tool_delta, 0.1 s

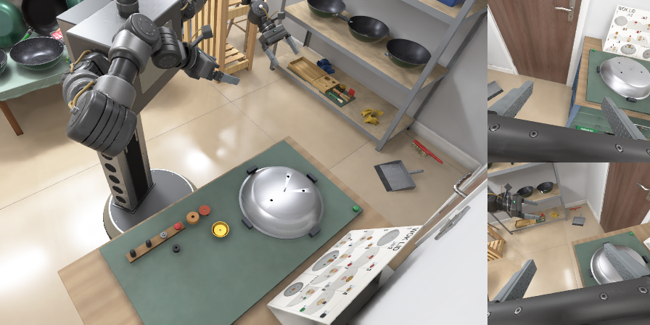R -1 583 819, 69 56 47, 59 -5 -81, 110. L 250 761 1195, 61 52 -60, -73 7 -68, 110. Base. Camera 1904, 8 77 63, 99 -10 0

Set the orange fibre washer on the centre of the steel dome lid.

R500501500500500500500 L500501501 B500500428
